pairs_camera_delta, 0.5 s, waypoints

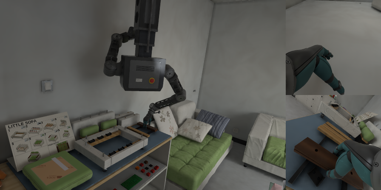R 45 337 1983, -9 97 24, -62 13 -77, 44, tips 15 17 125, 23 76 126, 6 76 126, -10 43 56. L -16 -563 1983, -73 34 59, -42 44 -79, 96, tips 15 12 123, 21 -106 124, 4 -106 125, -13 -107 122. Base. Camera 864, 9 -96 -25

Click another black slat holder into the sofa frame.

R: position x=-33 y=+10 z=-41 rotation rx=+0.0 ry=+0.0 rz=+0.1 grip=-15 thumb thumb_x=+1 thumb_y=+21 thumb_z=-4 index index_x=-1 index_y=-11 index_z=-2 middle middle_x=+0 middle_y=-12 middle_z=-3 ring ring_x=+0 ring_y=+0 ring_z=+0 | L: position x=+0 y=+0 z=+0 | base forward=+0 left=+0 turn_left=+0.0
